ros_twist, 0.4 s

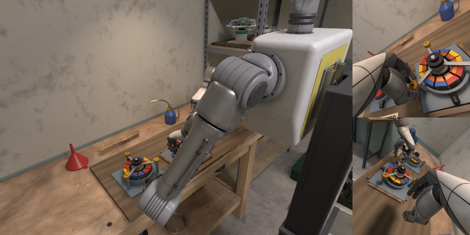R 512 -116 171, 0 0 -100, 9 100 0, 40, tips 14 22 134, 25 79 136, 6 79 135, -11 44 71. L 417 133 104, 0 0 -100, -98 -19 0, 27, tips 15 -29 134, 26 -73 136, 6 -72 135, -11 -44 71. Base. Camera -173 654 709, 67 -58 -47, -67 -74 -4

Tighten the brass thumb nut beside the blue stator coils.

right_twist: {linear: {x: 0.000, y: -0.001, z: 0.000}, angular: {x: 0.00, y: 0.00, z: 0.00}}
right_gripper: {position: 0.040}
right_thumb: {thumb_x: 0.000, thumb_y: 0.000, thumb_z: 0.000}
right_index: {index_x: 0.000, index_y: 0.000, index_z: 0.000}
right_middle: {middle_x: 0.000, middle_y: 0.000, middle_z: 0.000}
right_ring: {ring_x: 0.000, ring_y: 0.000, ring_z: 0.000}
left_twist: {linear: {x: 0.000, y: -0.002, z: 0.002}, angular: {x: 0.00, y: 0.01, z: -0.23}}
left_gripper: {position: 0.017}
left_thumb: {thumb_x: 0.003, thumb_y: -0.012, thumb_z: 0.000}
left_index: {index_x: 0.000, index_y: 0.015, index_z: 0.000}
left_middle: {middle_x: 0.000, middle_y: 0.013, middle_z: 0.000}
left_ring: {ring_x: 0.000, ring_y: 0.000, ring_z: 0.000}
cmd_vel: {linear: {x: 0.000, y: 0.000}, angular: {z: 0.000}}
